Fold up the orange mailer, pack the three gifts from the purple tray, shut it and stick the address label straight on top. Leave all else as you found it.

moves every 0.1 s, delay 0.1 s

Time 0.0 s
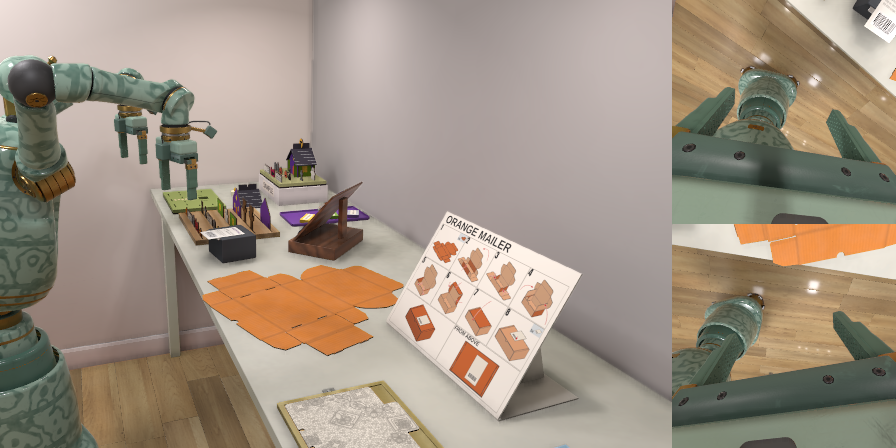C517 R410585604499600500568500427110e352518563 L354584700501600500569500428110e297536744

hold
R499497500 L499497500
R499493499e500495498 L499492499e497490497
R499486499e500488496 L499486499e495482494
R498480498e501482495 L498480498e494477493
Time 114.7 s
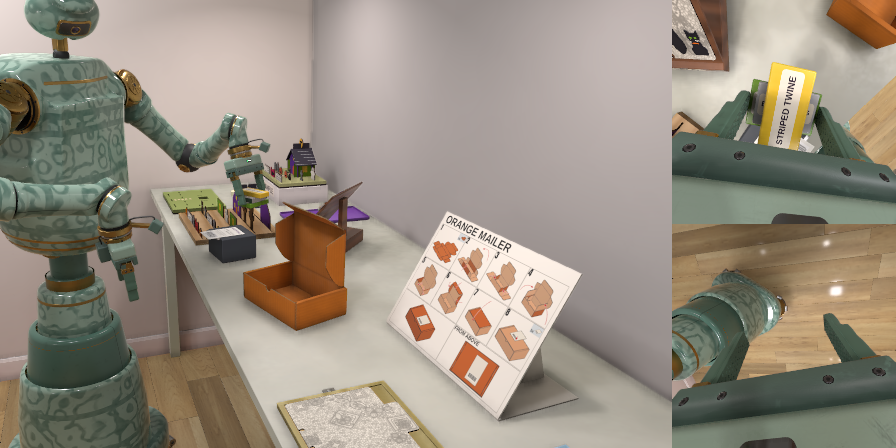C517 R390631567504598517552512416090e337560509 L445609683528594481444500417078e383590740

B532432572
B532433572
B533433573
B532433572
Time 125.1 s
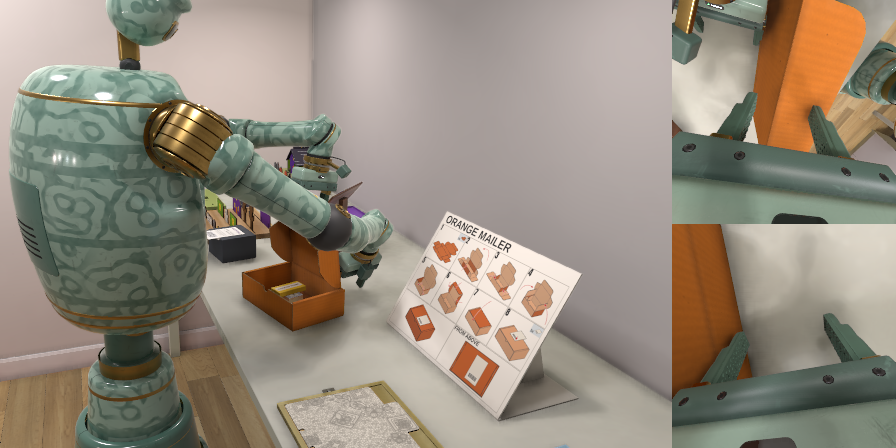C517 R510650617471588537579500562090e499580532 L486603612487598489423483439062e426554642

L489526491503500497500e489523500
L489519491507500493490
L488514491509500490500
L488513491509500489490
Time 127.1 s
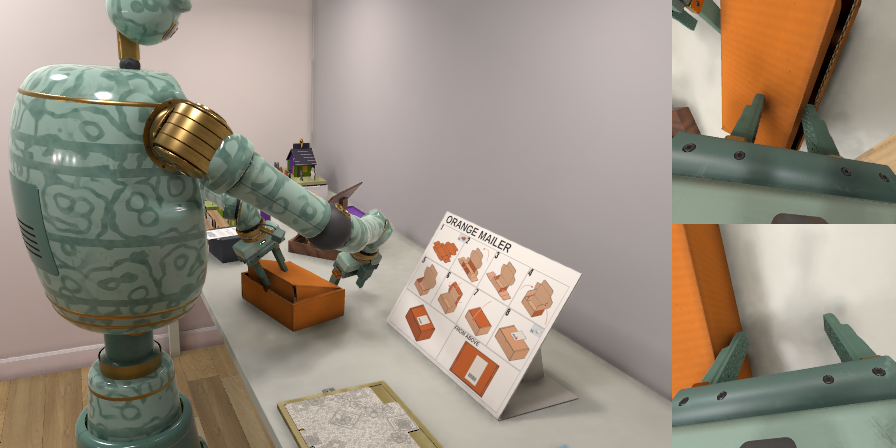C517 R510650617471588537579500562090e499580533 L468633599530593524427538443045e408580643

L496506497485500519500
L498506498485500519500
L499507499485500517500
L499509499487500515500
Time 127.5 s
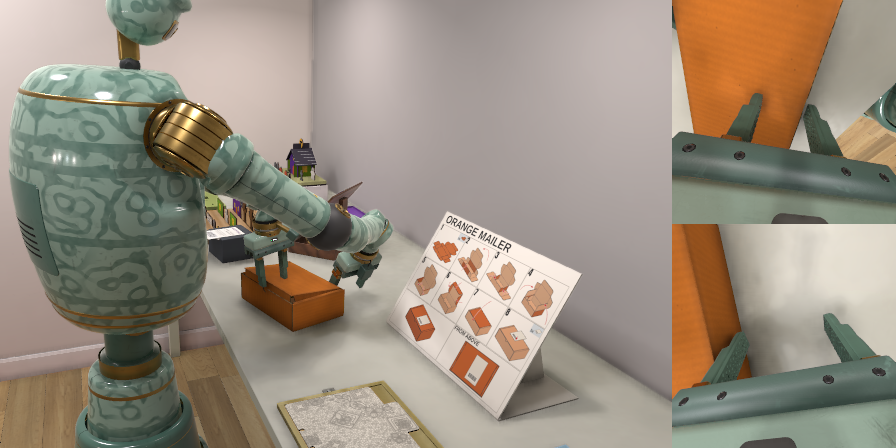C517 R510650617471588537579500562090e499580533 L467636598506600505422508438050e410578643

L499508500491500511500
hold
L497490500499500497500
L494472500500500490500
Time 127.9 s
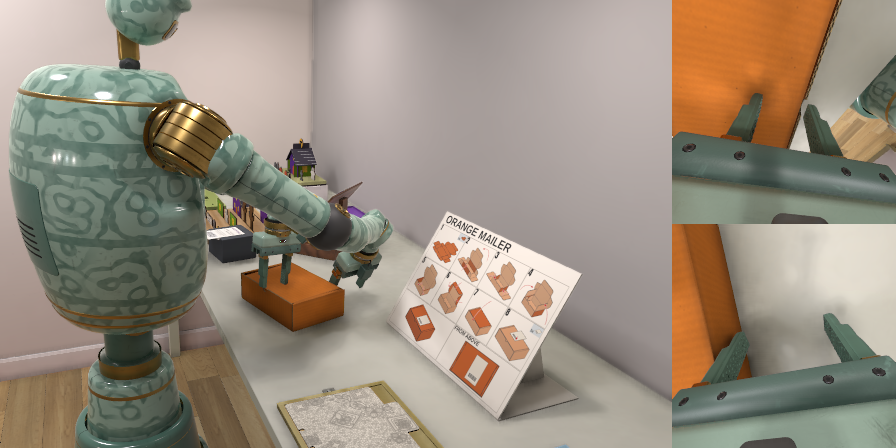C517 R510650617471588537579500562090e499580533 L467637598493600494422491438050e412577642

L494469501500499490500
L496483500500499495500
hold
L501500500
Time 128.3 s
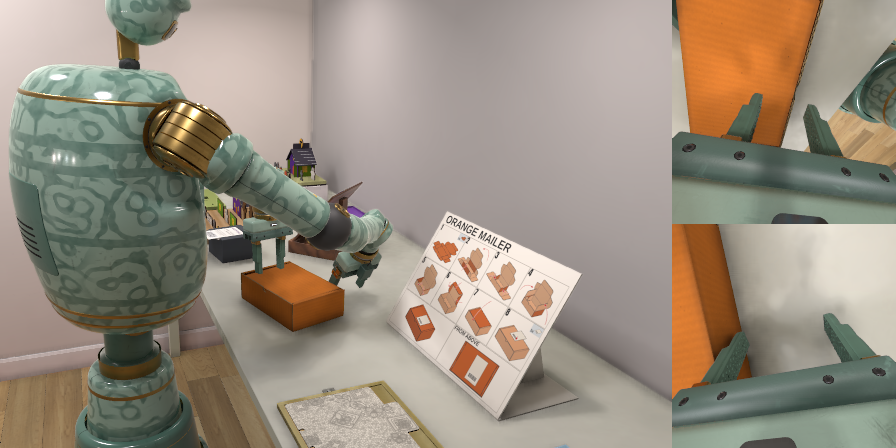C517 R510650617471588537579500562090e499580533 L465628598504600494422500438050e407574648

R500499500 L500500500501500500484
R503487501 L491500511502501498500
R509468501 L479500529505501494500
R510455495498502500500 L470500542507501492500e453501525
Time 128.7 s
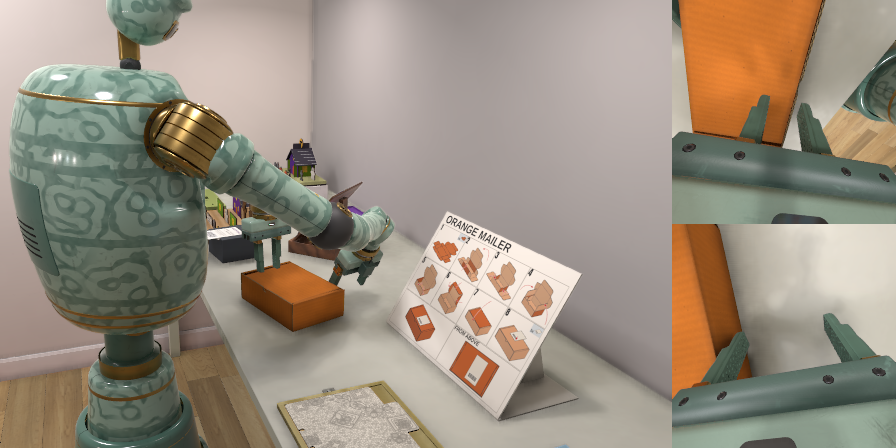C517 R511646617471588537579500562090e499579532 L463628601507600496421503438034e406574649

R506453483495506498500 L467500544507502492500
R501461469492508497500 L468500543507502492500
R497471459491508498500 L469500542507501492500
R493481452491509498500 L468500543507501492500
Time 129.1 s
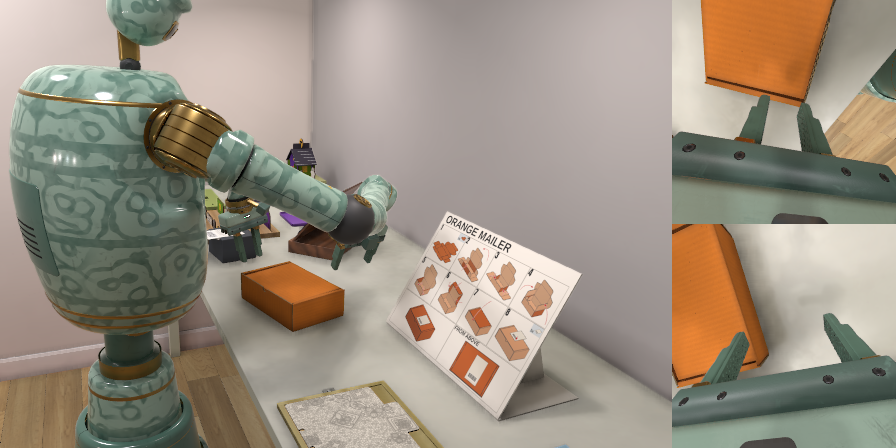C517 R513628608477592532584502554090e509573522 L450628621520598506421519441034e384573660

R490490449491509498500 L468500543507501492500
R489494447491508498500 L468500544508501492500
R489496446491508498500 L468500543508501492500
R490496447491509498500 L468500542507501492500
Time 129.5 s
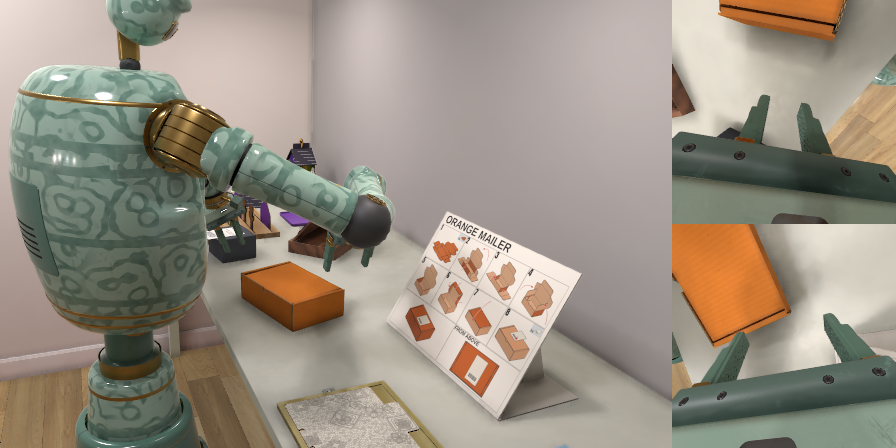C517 R508623587485596523590504543090e514568504 L437629640532594516424535445034e359567665

R490496447491509498500 L468500543507502492500
R492497460493506499500 L468500543507502492500
R495499481496503500500 L468500543507501492500
L468500544507501492500
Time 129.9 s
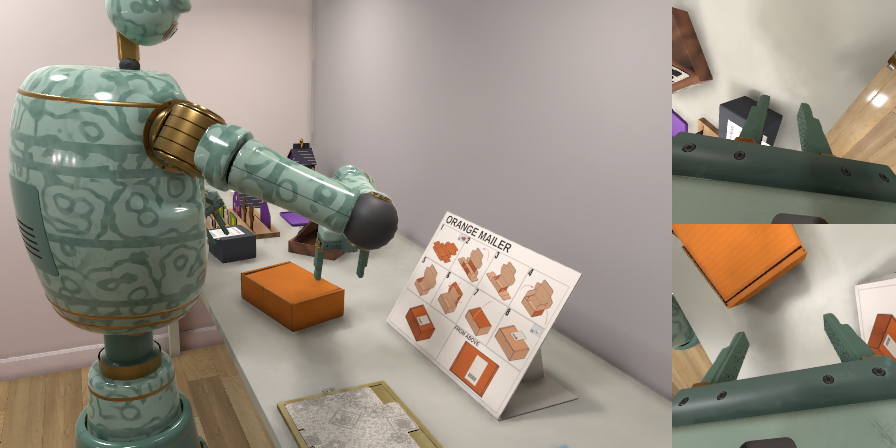C517 R505622568489598515595505532090e516563488 L423628659543587524428549452034e337555663

L468500543507501492500
L468500543507501491500
L468499543508501491500
L477499530505501494500
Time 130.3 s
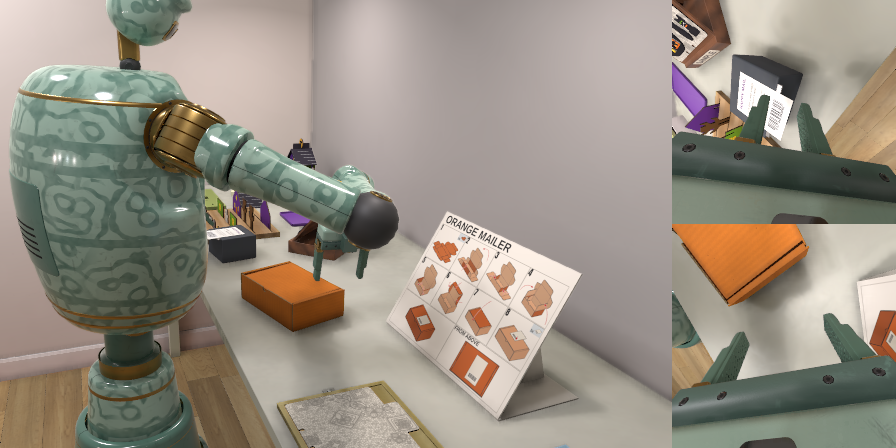C517 R504622568489598514595506532090e516563488 L410629678554578532434563459034e324542659

L489500513
L498500503501500499500
hold
hold
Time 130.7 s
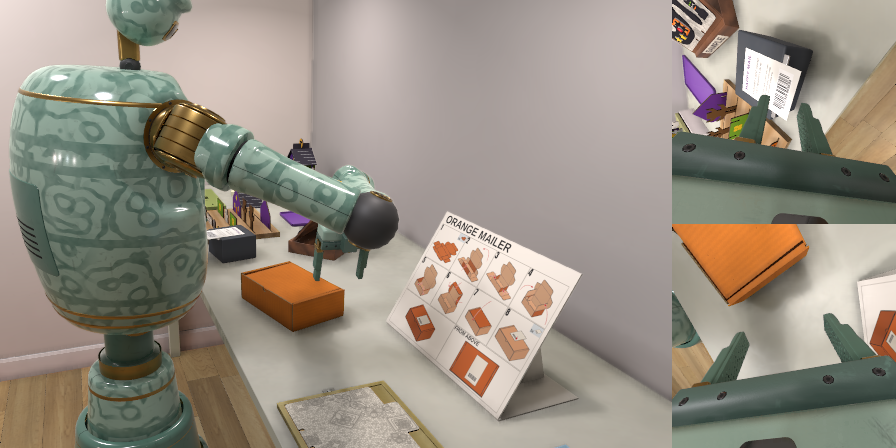C517 R504622568489598514595506532090e516563488 L405629684557574534436567462034e321538657

L501502500
L505512504
L509522507
L512519508
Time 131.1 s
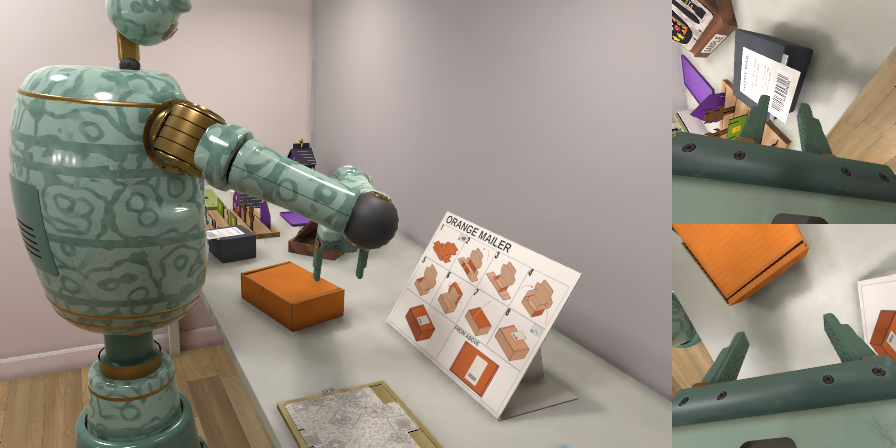C517 R504622568489598514595506532090e516563488 L407632685558574534436567462034e322541658

L511509507
L508500505
L506495503
L502491502
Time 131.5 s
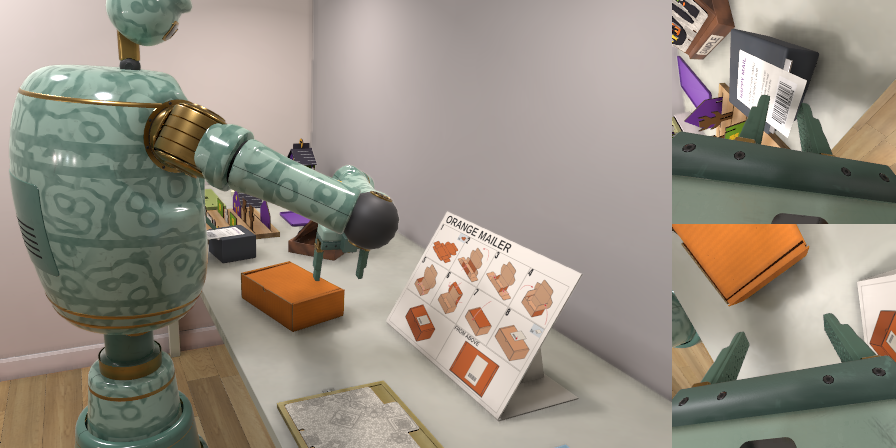C517 R504622568489598514595506532090e516563488 L411635688557574534436567462034e326547659

L500489500500500500484
L499492500
L500495500
hold
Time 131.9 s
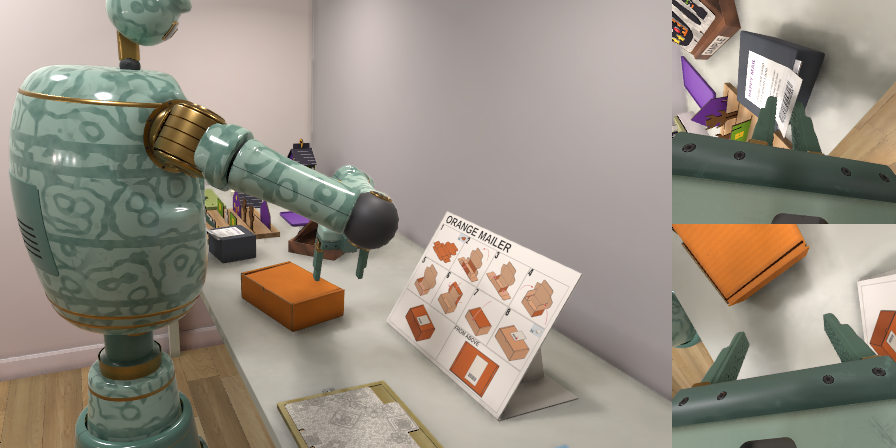C517 R504622568489598514595506532090e516563488 L411632688557574534436567462019e325545659

hold
L500500500500500500482
hold
hold
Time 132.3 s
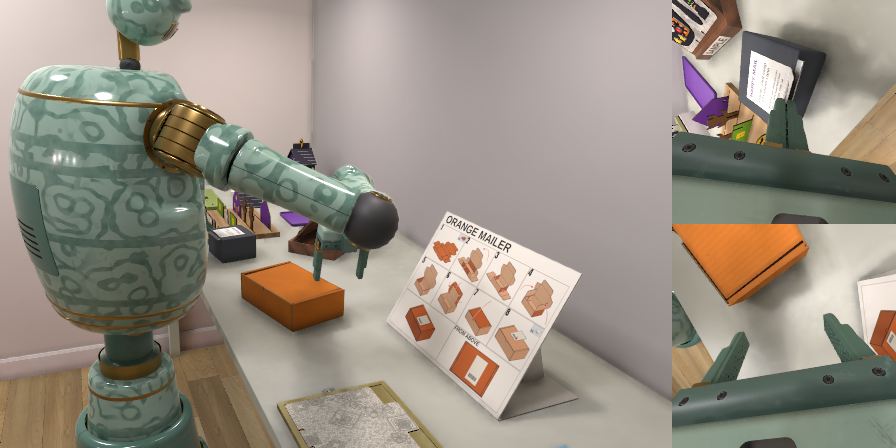C517 R504622568489598514595506532090e516563488 L411631689558574534436567462000e325544659

hold
L500499499
L502491501
L506482503
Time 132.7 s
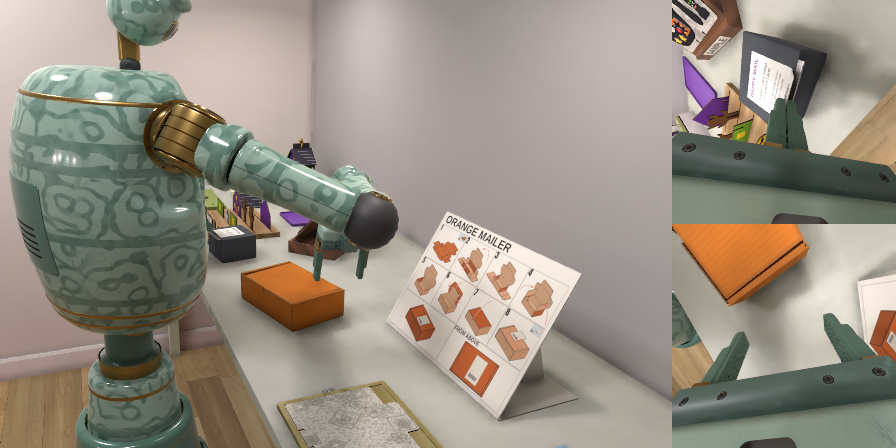C517 R504622568489598514595506532090e516563488 L411631689557574534436567462000e325544659

R500499499 L509476506
L510473506
L507465504
L503461502
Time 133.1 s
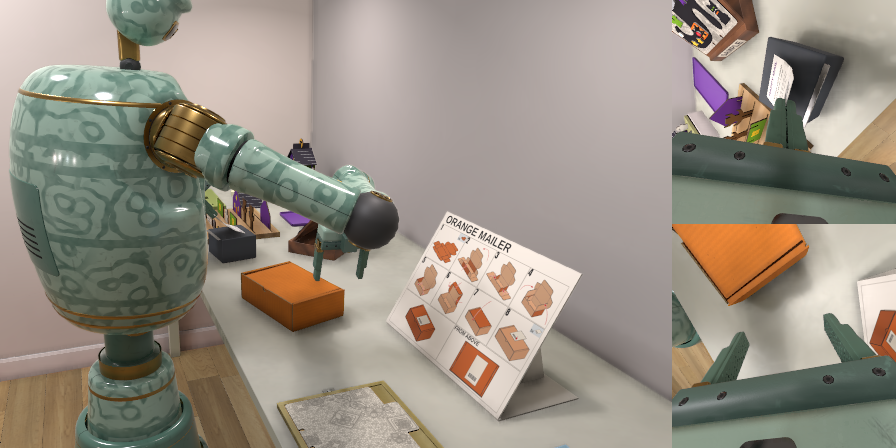C517 R504622568489598514595506532090e516563488 L415620691557575534436567462000e324541659

L501473500
hold
hold
hold
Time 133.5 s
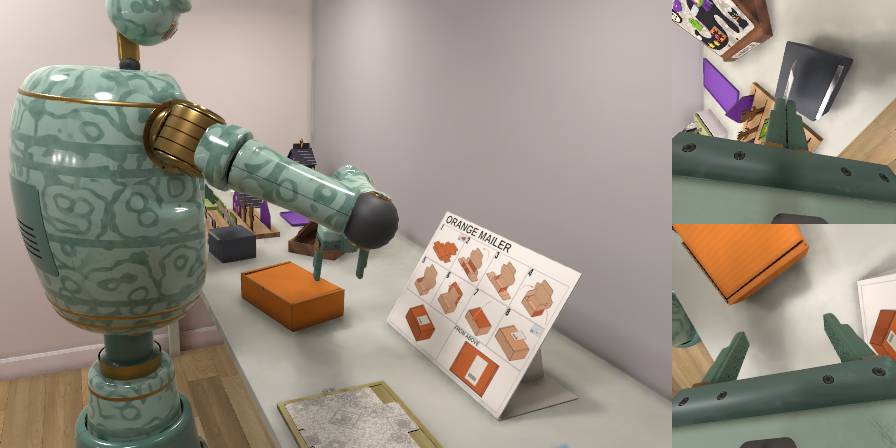C517 R504622568489598514595506532090e516563488 L416611691557574534436567462000e321537658

hold
hold
L513500483
L526500466500499500500
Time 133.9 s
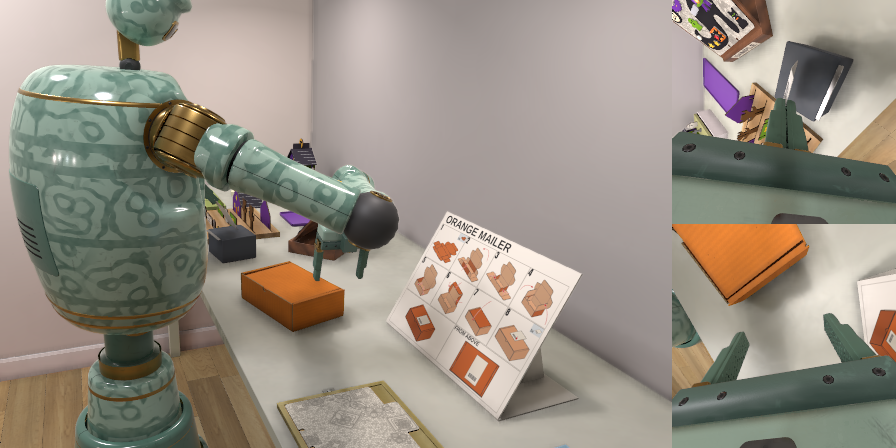C517 R504622568489598514595506532090e516563488 L416611691557574534436567462000e321537658

L532499458500498500500
L531499458500498500500
L531499459500498500500e528526512
L530499460500498500500e533526512
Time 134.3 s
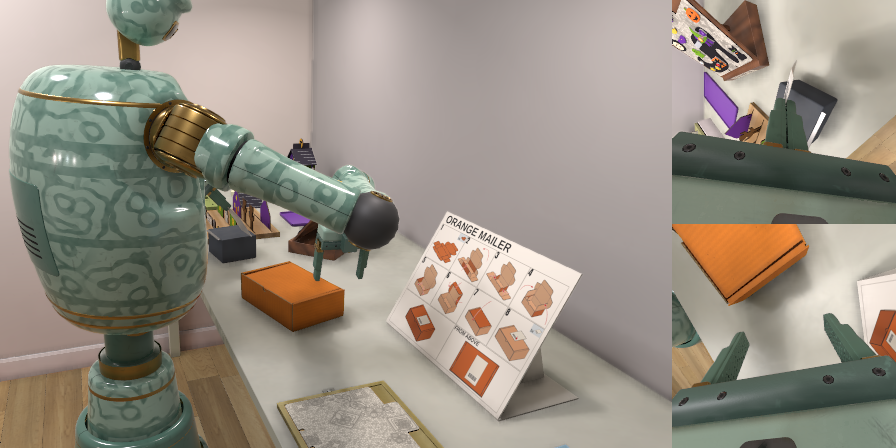C517 R504622568489598514595506532090e516563488 L429611672556575535437567460000e329545661

L531499459
L531500459500499500500
L530500460500498500500
L530499460500498500500
